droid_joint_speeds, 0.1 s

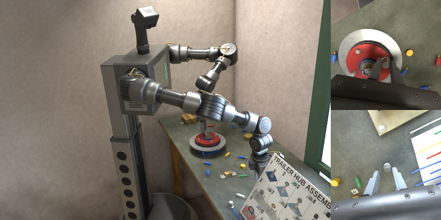R joints 86 17 -125 57 -56 16 -64, 632 -266 52, 0 0 -100, 35 -94 0, 34. L joints 92 4 -123 129 -62 -17 -155, 322 96 99, -1 0 -100, 8 100 0, 22. Torso joints 798. Base. Camera 607 -1437 971, -28 86 -43, 96 27 -9

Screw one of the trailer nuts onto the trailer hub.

[0.00, 0.02, 0.01, 0.02, 0.00, -0.01, 0.00, 0.69, -0.04, -0.03, 0.06, -0.01, -0.11, 0.01, 2.00, 0.76, 0.000, 0.000, 0.000, 0.00]
